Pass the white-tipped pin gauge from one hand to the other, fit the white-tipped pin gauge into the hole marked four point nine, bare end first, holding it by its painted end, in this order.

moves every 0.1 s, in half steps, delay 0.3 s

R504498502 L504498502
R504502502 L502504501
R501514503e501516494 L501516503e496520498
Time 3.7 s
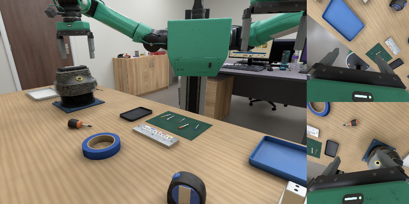C520 R426517429501600500401501516110e411456521 L571510363500600501401500516110e649477412

R501530503e503532495 L501532503e496536498
R502544501e501542494 L504544502e498546499
R502550501e501544494 L504550502e499548497
R503546504e501544494 L504548502e498548499
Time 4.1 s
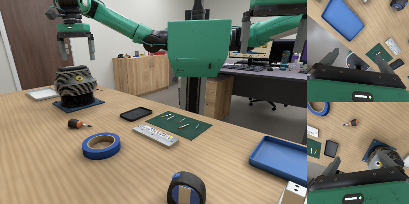C520 R426520429501600500401501516110e411457521 L571513364500600501401500517110e649478412

R503542504e501544494 L502544501e496548498
R504538502e501540494 L501538503e496544498
R502538501e501538494 L503538504e496542498
R502536501e503536495 L504536502e496540498
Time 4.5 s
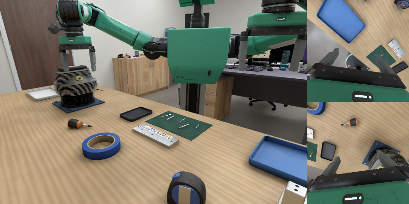C520 R426530429501600500401501516110e411467521 L571523363500600501401500516110e649488412

R503524504e504534495 L504526502e494534499
R503508504
hold
hold
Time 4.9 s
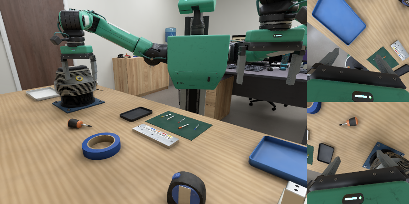C520 R426539429501600500401501516110e411476520 L571532363500600501401500516110e649497412

hold
R502500501
L498500504500500500460
L486502520500502500460
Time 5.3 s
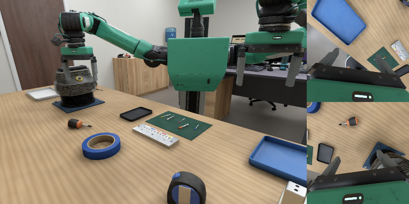C520 R426539429501600500401501516110e411478521 L571532364500600501401500516110e649499412

L469504538500506500460
L450508558499510502465
L440512571499510502500
L434514577500512500500
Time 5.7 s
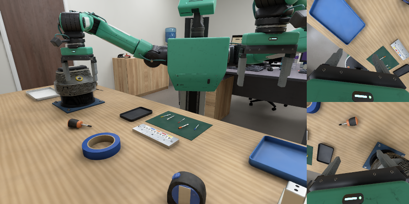C520 R426539429501600500401501516110e411478521 L569533366500600501402500517079e648499412

L433516577500514500500
L433518577500514500500
L434520577500514500500
L435522576502516501500e452502493
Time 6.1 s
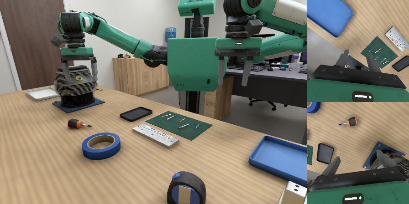C520 R426539429501600500401501516110e411478521 L556536381500600500403500526055e643499410

L435526576502516501500
L435532576500518500500
L436536574499520502500
L440542571499520502500
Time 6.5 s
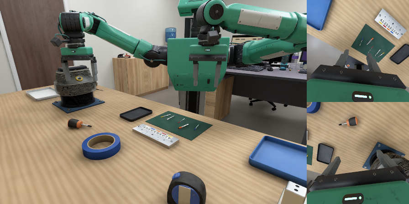C520 R426539429501600500401501516110e411478521 L541540397500600500407500537055e634500409

L444548566500522500500
L448562562500526500500
L455568552500526500500
L471566537500522500500
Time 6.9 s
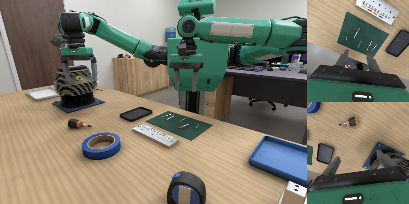C520 R426539429501600500401501516110e411478521 L527549413500600500413500550055e622502408

L485556522501514503500
L494542513501508503500
L497526505e491510500
L501512503
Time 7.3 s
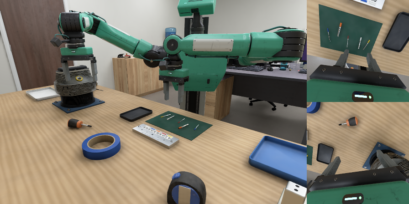C520 R425540429501600500401501516110e411478521 L518563422501600500423501564055e611509407

hold
hold
hold
hold
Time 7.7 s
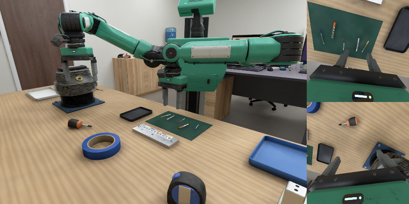C520 R426539429501600500401501516110e411478521 L518569423500600500424500566055e610512407

hold
L504496502
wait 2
L504502502500500500465
L502514501
L503528499
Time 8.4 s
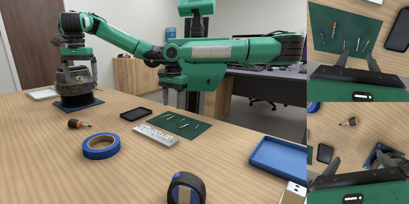C520 R426539429501600500401501516110e411478521 L518568423500600500424500565055e610512406

L503542499498500499500
L503546499
L502538501
L502524501
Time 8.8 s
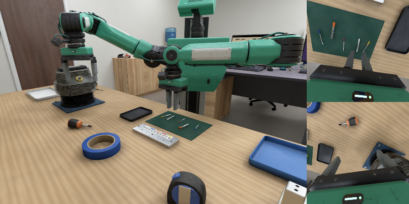C520 R426539429501600500401501516110e411478521 L518572423500600500424500565020e610514406

L502510501
L502504501
L502504501500500500480
hold
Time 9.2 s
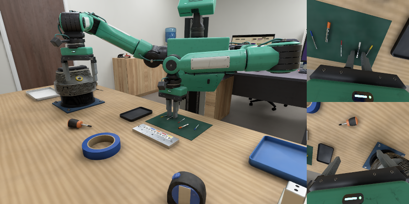C520 R426539429501600500401501516110e411478521 L518580422500600500424500565020e610518406

hold
hold
hold
hold
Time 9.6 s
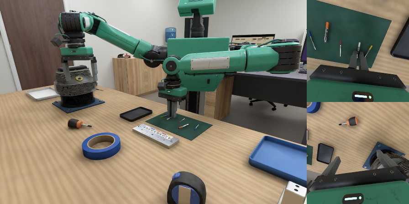C520 R426539429501600500401501516110e411478521 L518580423500600500424500565004e609519406

R519494489503504499468 L504486497497500501500
R541490475506508496500 L502470496494500504500
R563484461512514494500 L496460494487504514500
R578482453515518492500 L491460491481506522500
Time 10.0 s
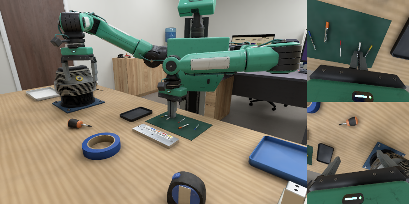C520 R426539429501600500401501516110e411478521 L518580423500600500424500565004e609519406

R587482448516520490500 L485458489477506525500
R589486447516522490500e542482407 L482460487476506526500
R588488449517522488500e526512408 L478462485476508526500
R589492452519524487500e514534409 L476464484475508526500
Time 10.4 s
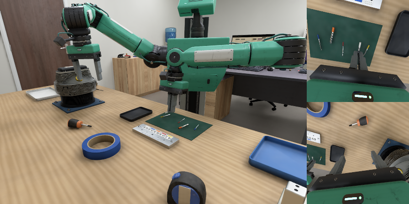C520 R440536419506599509404503527078e418469507 L516572421489599489426499567004e613514406

R589496456519526487500e510546414 L474464481475508524500
R587498462519526487500e516540419 L472466480475508526500
R581502470519526487500e525524432 L471466477476506526500
R578506475521526488500e525524439 L469466476476506526500
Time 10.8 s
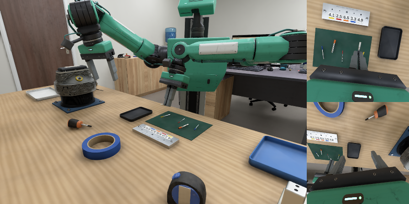C520 R459534408517596521410506544078e425470488 L511564417470591473430498572004e617511406

R572510483521526488500e516534448 L465468475476508526500
R563516488519526487500 L464472474477508525500
R558520494519526487500 L466476477479506521500
R553522501519526487500e502532472 L475480484483504516500
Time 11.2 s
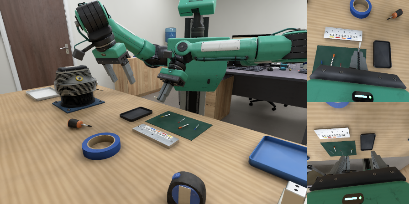C520 R474535402528591531420505559078e430476474 L505558412454580461434498575004e619510406

R546524506516520490500e490544480 L484486488488504512500
R535524510510514494500 L489490490494502508500
R526522510504508495500 L495494496496500505500
R517516510501502498500
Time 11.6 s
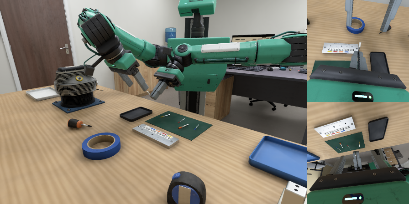C520 R486539400543582537433501574078e431482467 L498553407441565453437500578004e619512406

R510508507
hold
hold
hold
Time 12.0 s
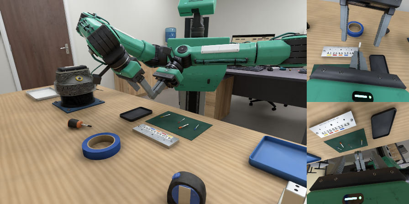C520 R492545402548579538438500578078e429486466 L496552406438561451438500578004e619513406

hold
R503498504
hold
R503496504
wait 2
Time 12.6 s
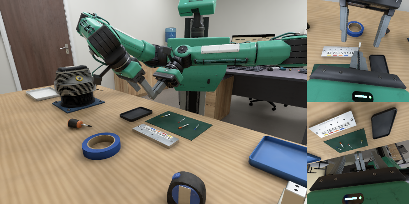C520 R492545402548579538438500578078e429486466 L496552406438561451438500578004e619513406

hold
R509502504500500500460
R512504508500500500460
R510504507500500500460
R506500505500500500469
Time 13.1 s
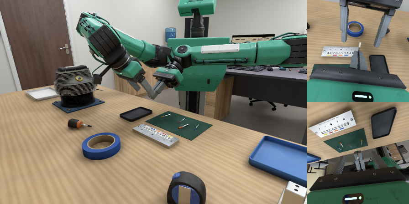C520 R492545402548579538438500578078e429486466 L496552406438561451438500578004e619513406

hold
hold
R502498501500500500486
hold
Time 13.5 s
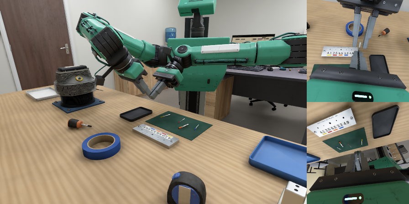C520 R494546403548579538438500578016e429486466 L496552406438561451438500578004e619513406

hold
hold
hold
hold
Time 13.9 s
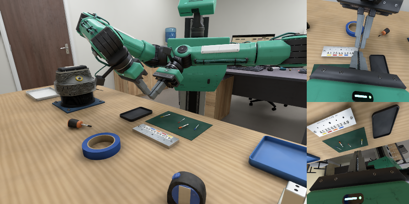C520 R494546403548579538438500578004e429486466 L496552406438561451438500578004e619513406

L504498502500500500512
hold
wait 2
L510492507500500500524
L524482514501500498500
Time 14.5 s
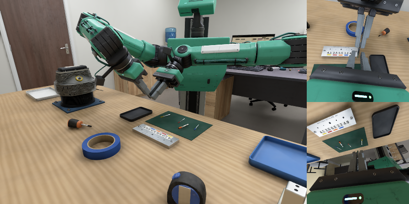C520 R494546403548579538438500578004e429486466 L496552406438562451438500578016e619513406

R501500498496500503500 L543474516506500492500
R500502491493500510500 L560472513516500481500
R497506483488500516500 L579474506522500473500
R495512478483500523500 L591480495524500472500
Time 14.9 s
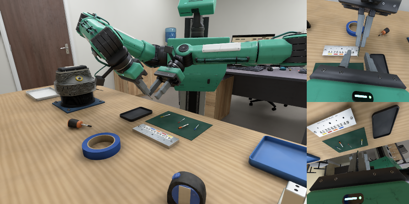C520 R494546403548579539438500578004e429486466 L498551407439562451438500578040e621512406

R492518474479500525500 L599484483524500472500
R492522474478500527500 L603490474522500473500
R491524478478500527500 L595494472518500475500
R493526481478500527500 L573496477513500482500
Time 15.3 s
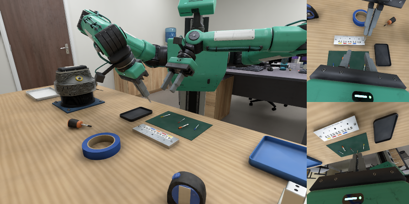C520 R493548400539586531438500578004e432483465 L514546408451578461438500578040e632503408

R492530485478500527500e512494493 L544498486510500489500
R491536487478500527500e504508491 L520498494
R494536490480498524500e501514489
R496528494483498521500e501512489
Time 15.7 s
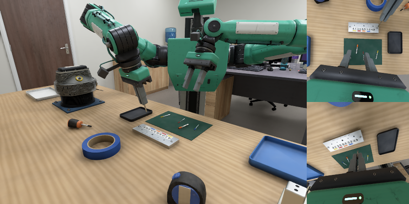C520 R491553395523595519438500578004e436478464 L531545403463588471438500579040e645501410

R497524496487500514500e501512489
R500522500e501512489
R500516500499500502500e502512490
hold
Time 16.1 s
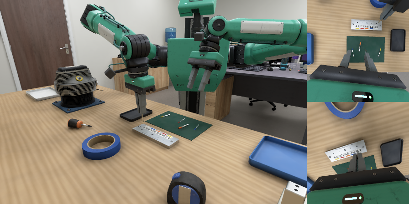C520 R489561392503600503438500578004e436479463 L535544401466591474438499579040e647501411

hold
R503496504
hold
hold
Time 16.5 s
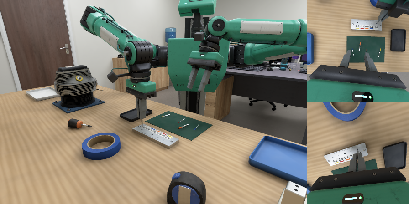C520 R489565391500600500438500578004e436481462 L535545401466591474438500579040e647502411

hold
R498502499
R497506496
R499508497
R500506500
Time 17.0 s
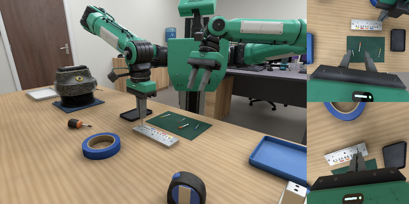C520 R489565391500600500438500578004e436481462 L535544401466591474438500579040e646501411

hold
R501500503
hold
hold
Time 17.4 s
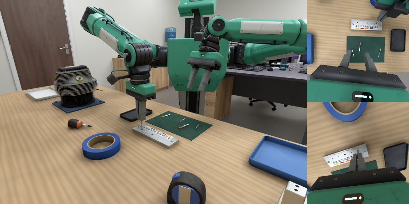C520 R488566390500600500438500578004e436481461 L535545401466591474438500579040e646501411

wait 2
R500500500498500499500
R500502500
R499504502
R501504503
R501506503
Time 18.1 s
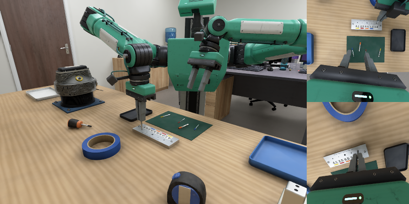C520 R488567390500600500438500578004e436482461 L535545401466591474438500579040e646501411

R501510503
R500498500500500500500
R499498502
hold
